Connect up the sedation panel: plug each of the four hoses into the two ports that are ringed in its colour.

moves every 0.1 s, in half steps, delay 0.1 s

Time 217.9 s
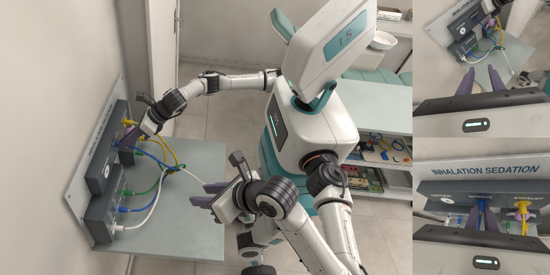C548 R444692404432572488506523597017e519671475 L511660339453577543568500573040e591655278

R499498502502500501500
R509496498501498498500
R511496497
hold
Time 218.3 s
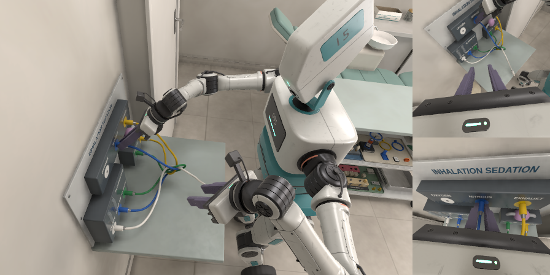C548 R444692404432572487506522597017e519671475 L510661340453577543568500573040e591655278

hold
R504496501500500500500
hold
hold
R504496499
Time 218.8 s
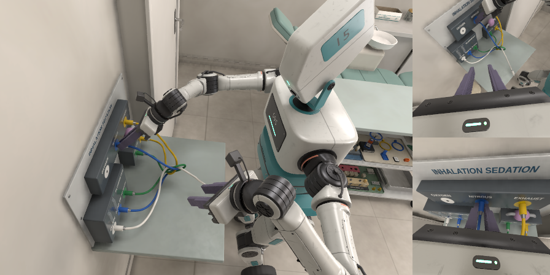C548 R444692404432572487506522597017e519671475 L510660340453577543568500573040e591655278

R502498501
hold
hold
hold
R502500501500500500524
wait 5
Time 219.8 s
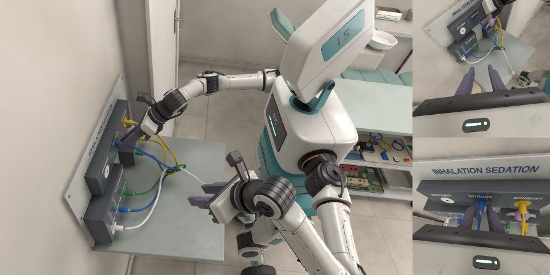C548 R444692404432572487506522597041e519671475 L511660340453577543568500573040e591655278

R500498500
R509494498
R520488497501498498500
R527480502
